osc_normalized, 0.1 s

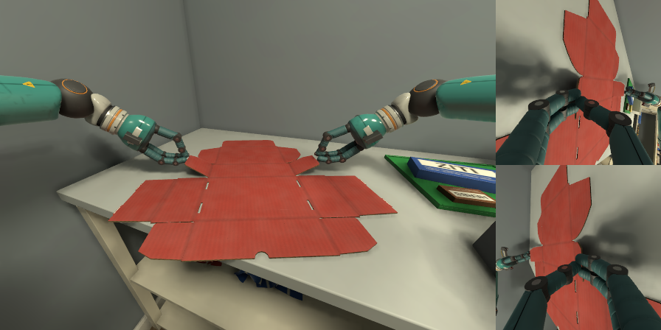R 625 -205 875, 25 73 -64, 2 -67 -75, 0, tips 0 -5 144, 12 4 146, -12 7 147. L 613 179 876, 29 -71 -64, 4 -66 75, 0, tips 0 4 144, 12 -4 146, -12 -6 146. Base. Head 0 28. Camera 199 0 1064, 88 0 -47, 0 -100 0

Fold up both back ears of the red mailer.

[-0.003, 0.047, 0.043, -0.015, 0.000, -0.002, 1.00, 0.000, 0.000, 0.000, 0.000, 0.000, 0.000, 0.000, 0.000, 0.000, 0.002, -0.047, 0.043, 0.015, -0.001, -0.005, 1.00, 0.000, 0.000, 0.000, 0.000, 0.000, 0.000, 0.000, 0.000, 0.000, 0.000, 0.000, 0.000, 0.000, 0.000]
